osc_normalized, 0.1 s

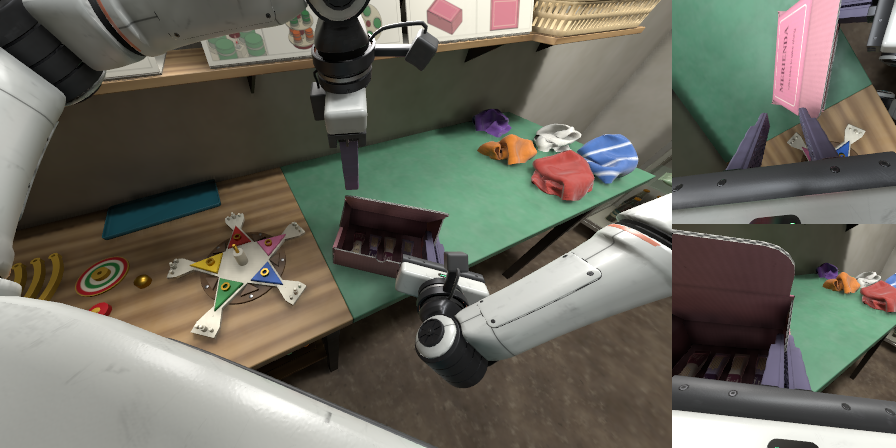R 493 -77 893, 94 3 -33, 2 -100 -3, 2. L 485 108 1033, 25 -3 -97, -93 -29 -23, 47. Base. Head 18 49. Camera 144 25 1280, 63 21 -75, 32 -95 0

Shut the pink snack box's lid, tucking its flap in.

[0.000, 0.000, 0.000, 0.000, 0.000, 0.000, 1.00, 0.014, -0.143, -0.007, 0.044, 0.021, -0.099, 0.27, 0.000, 0.000, 0.000, 0.000, 0.000]
